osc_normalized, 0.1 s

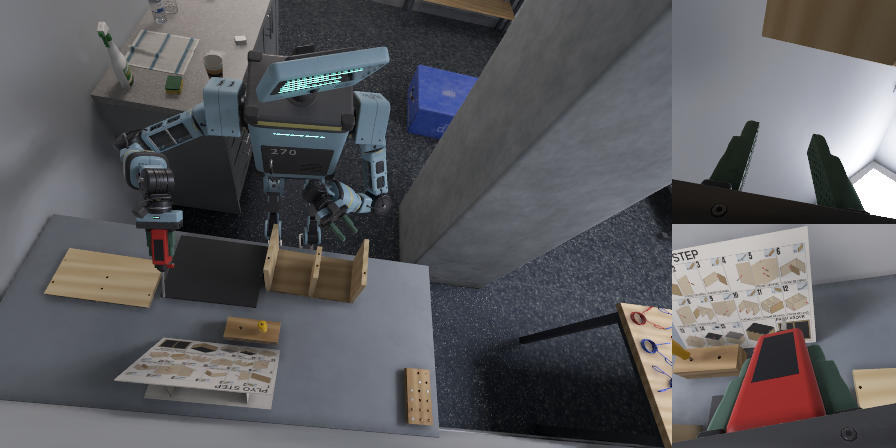R 494 -398 1122, 76 0 -65, 0 -100 0, 42. L 399 179 1077, 82 57 1, -57 82 1, 44. Base. Camera 897 -45 2058, -47 16 -87, 5 99 15

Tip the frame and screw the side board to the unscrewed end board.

[0.000, 0.000, 0.000, 0.000, 0.000, 0.000, 0.42, 0.000, 0.000, 0.000, 0.000, 0.000, 0.000, 0.20, 0.065, 0.053, 0.093]
